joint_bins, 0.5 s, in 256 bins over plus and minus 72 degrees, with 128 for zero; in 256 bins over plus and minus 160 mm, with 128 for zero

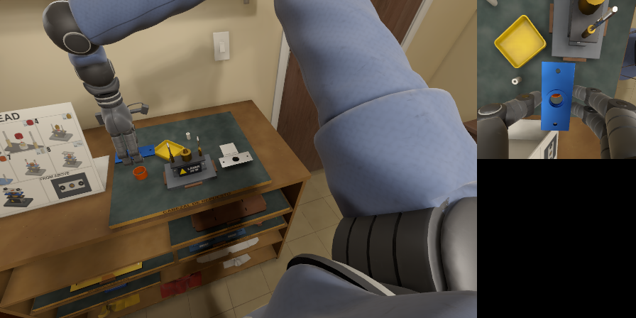R joints 119 24 -117 108 -68 20 8, 722 -58 131, 1 0 -100, -96 27 0, 45, tips 0 -34 176, 15 33 178, -15 34 178. Torso joints 629. Base. Camera 125 -51 588, 58 -41 -70, -57 -82 0

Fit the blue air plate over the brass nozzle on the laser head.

142 144 129 142 120 136 123 50 128 128 128 128 128 128 128 128 128 127 128 128 128
